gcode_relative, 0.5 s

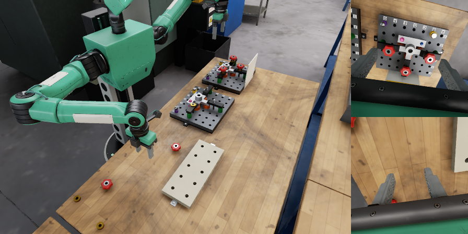R 584 -355 120, 0 1 -100, 99 15 0, 53. L 386 452 286, 0 -1 -100, -18 98 0, 110. Base. Camera 1070 -684 824, -50 54 -67, 75 66 -4

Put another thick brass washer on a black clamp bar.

T1 G91 G1 X17.6 Y-118.6 Z-0.7
T2 G91 G1 X0.0 Y-0.4 Z0.1
